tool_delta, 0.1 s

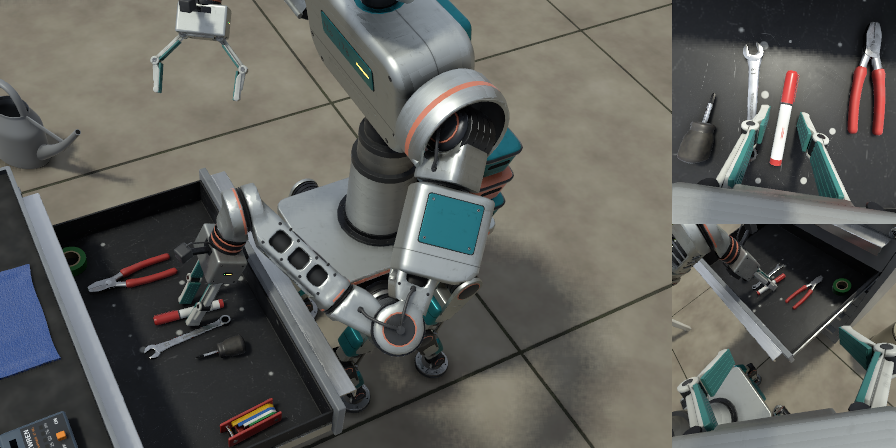R -191 1143 1326, -5 73 -68, -100 1 8, 144. L -176 1374 985, -37 92 -15, -36 0 93, 42. Camera 1398, 6 75 66, 100 -7 0

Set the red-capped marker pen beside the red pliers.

R500500500500500500501 L500500500500500500460
